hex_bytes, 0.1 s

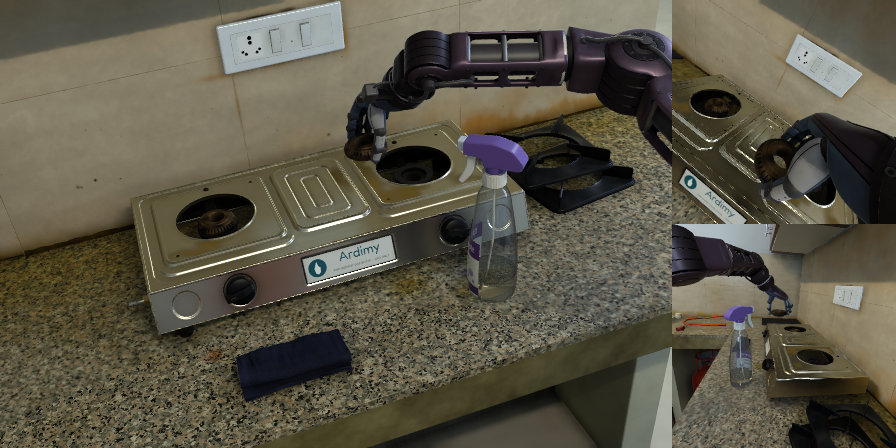R -13 581 1035, -25 97 -4, -41 -7 91, 61, tips 13 4 105, 18 77 105, 3 78 105, -11 73 102, -22 70 93. Camera 1698, -6 57 82, 100 10 0

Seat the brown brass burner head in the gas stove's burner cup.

72E8D78487FB7FF81D6D1800800800800800800800800800800800800800800800
